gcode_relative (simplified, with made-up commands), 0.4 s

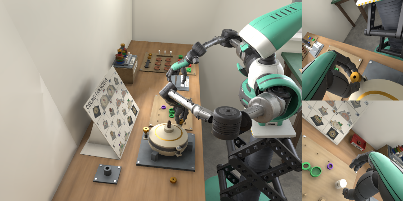R 443 -209 150, 0 1 -100, 100 1 0, 51, tips 15 14 124, 23 80 125, 6 80 125, -10 40 66, -22 39 60. L 412 93 102, 1 1 -100, 55 84 2, 18, tips 14 -28 124, 24 -62 126, 5 -60 124, -10 -42 56, -22 -42 51. Base. Camera 455 1283 926, 7 -85 -52, -99 -10 3

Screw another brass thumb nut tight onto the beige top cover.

T1 G91 G1 X0.0 Y0.0 Z0.0 A0.0 B0.0 C0.0 S51.2
T2 G91 G1 X-0.4 Y-1.3 Z-0.2 A-0.2 B0.7 C-49.3 S3.5
T2 M100 (thumb) -0.5 3.7 2.3
T2 M100 (index) 0.3 -2.2 1.0
T2 M100 (middle) 1.0 -2.6 2.1
T2 M100 (ring) -0.7 -1.6 -1.2
